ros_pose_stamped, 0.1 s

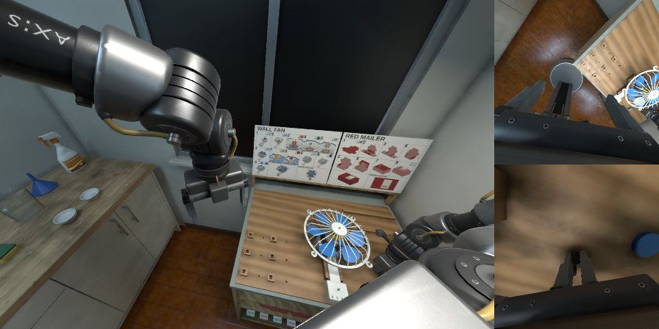R 168 -631 877, 0 1 -100, -4 -100 0, 14. L 382 -62 1302, 0 0 -100, 0 -100 0, 110. Base. Head -22 39. Camera 130 -33 1637, 72 -29 -63, -37 -93 0
right_pose: {position: {x: 0.1676, y: -0.6309, z: 0.8767}, orientation: {x: -1.000, y: 0.022, z: 0.002, w: 0.003}}
right_gripper: {position: 0.0138}
left_pose: {position: {x: 0.3820, y: -0.0616, z: 1.3021}, orientation: {x: -1.000, y: 0.000, z: 0.000, w: 0.000}}
left_gripper: {position: 0.1100}
base: {forward: 0.0000, left: 0.0000, turn_left: 0.000}
head: {pan: -0.381, tilt: 0.680}

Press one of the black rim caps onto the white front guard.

right_pose: {position: {x: 0.1679, y: -0.6281, z: 0.9014}, orientation: {x: -1.000, y: 0.013, z: 0.002, w: 0.003}}
right_gripper: {position: 0.0000}
left_pose: {position: {x: 0.3819, y: -0.0613, z: 1.3022}, orientation: {x: -1.000, y: 0.000, z: 0.000, w: 0.000}}
